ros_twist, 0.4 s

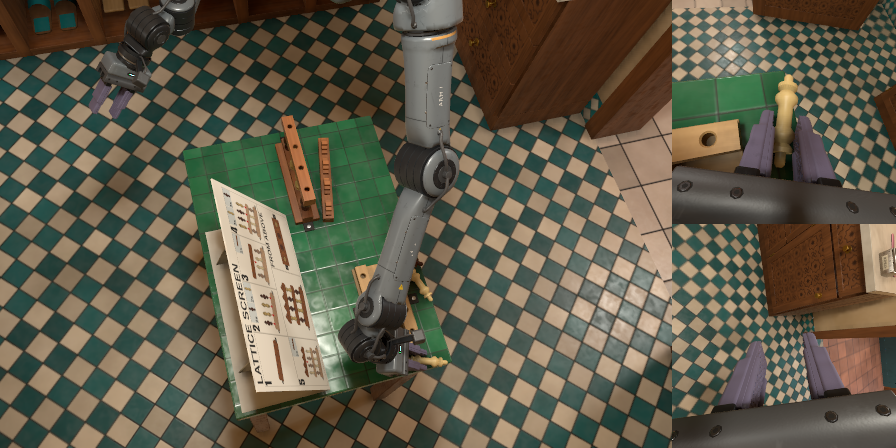R 452 -209 974, 74 -4 -67, 62 -35 71, 38. L 368 656 821, -43 57 -70, 80 60 0, 22. Base. Camera 741 594 2156, -34 -20 -92, -66 75 8

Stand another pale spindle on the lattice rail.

right_twist: {linear: {x: 0.000, y: 0.000, z: 0.000}, angular: {x: 0.00, y: 0.00, z: 0.00}}
right_gripper: {position: 0.038}
left_twist: {linear: {x: 0.001, y: -0.002, z: 0.130}, angular: {x: 0.00, y: 0.00, z: 0.00}}
left_gripper: {position: 0.000}
cmd_vel: {linear: {x: 0.000, y: 0.000}, angular: {z: 0.000}}
